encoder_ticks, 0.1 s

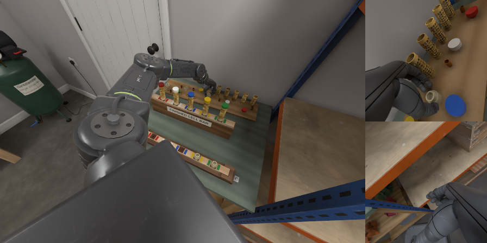R joints 111 127 -132 125 -76 57 -141, 264 -329 105, -14 87 -48, 76 -21 -62, 81, tips 13 -10 103, 18 89 104, 3 90 105, -11 90 102, -24 88 86. L joints 71 59 -97 55 112 -31 -26, 601 475 34, 0 0 -100, -98 18 0, 27, tips 13 -19 105, 20 -59 106, 5 -59 105, -8 -33 55, -18 -33 50. Torso joints 792. Base. Head 53 53. Camera 97 60 594, 36 49 -80, 80 -60 0
3310,3489,550,3474,1185,2694,448,81,13,-10,103,18,89,104,3,90,105,-11,90,102,-24,88,86,2860,2716,944,2676,3327,1697,1751,27,13,-19,105,20,-59,106,5,-59,105,-8,-33,55,-18,-33,50,792,0,0,2048,2656,2648

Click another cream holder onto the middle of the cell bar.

3310,3489,550,3474,1185,2694,448,81,13,-10,103,18,89,104,3,90,105,-11,90,102,-24,88,86,2860,2716,944,2676,3326,1698,1751,24,13,-22,105,20,-54,106,5,-56,105,-8,-33,55,-17,-33,50,792,0,0,2048,2656,2648
